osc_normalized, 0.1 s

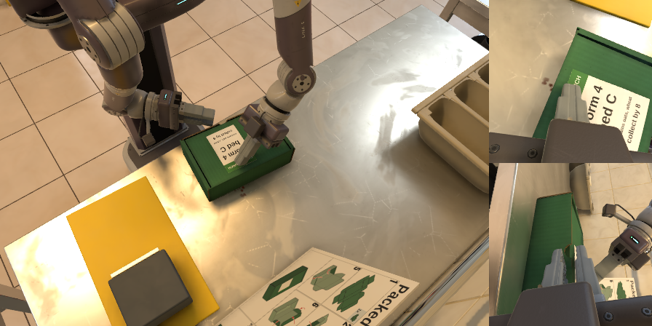R 344 -1 74, 67 73 -14, 9 11 99, 16. L 493 -10 89, 6 -61 -79, -100 -9 -1, 0. Base. Camera 789 -255 776, -36 31 -88, 60 80 4

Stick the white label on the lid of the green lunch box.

[0.009, -0.001, 0.000, 0.000, 0.000, 0.000, 0.66, -0.058, 0.005, 0.000, 0.000, 0.000, 0.000, 1.00, 0.000, 0.000, 0.000]
